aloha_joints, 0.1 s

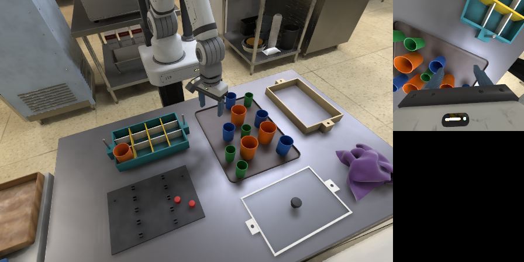R joints -6 24 124 -1 32 68, 487 46 134, 1 0 -100, -88 -48 0, 73. Torso joints 493. Base. Camera 990 -162 649, -62 17 -76, 35 93 -7
[-0.109, 0.427, 2.158, -0.009, 0.551, 1.192, 0.66, 0.493, 0.000, 0.000, 0.000]

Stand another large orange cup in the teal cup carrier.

[-0.260, 0.449, 2.123, 0.005, 0.564, 1.313, 0.66, 0.493, 0.000, 0.000, 0.000]
